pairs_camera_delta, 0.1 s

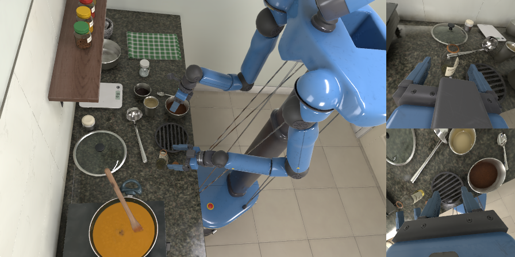R -87 -113 1470, -41 56 72, 28 -68 68, 51. L -92 131 1400, -95 -2 31, 19 -81 55, 94. Camera 2202, 18 -52 -83

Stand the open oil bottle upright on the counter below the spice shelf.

R: position x=-1 y=+0 z=+0 | L: position x=+16 y=-16 z=-29 rotation rx=+0.0 ry=-0.2 rz=+0.2
